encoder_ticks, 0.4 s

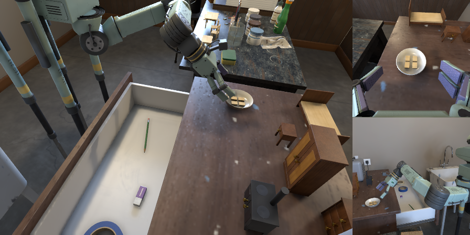R joints -34 106 76 112 -63 -94 96, 795 -158 246, 72 10 -68, 14 -99 0, 120. Torso joints 563. Camera 738 -736 658, -13 68 -72, 97 23 4
1663,3252,2908,3320,1330,975,3135,120,563

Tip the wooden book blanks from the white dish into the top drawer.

1668,3229,2940,3293,1365,1007,3150,120,563
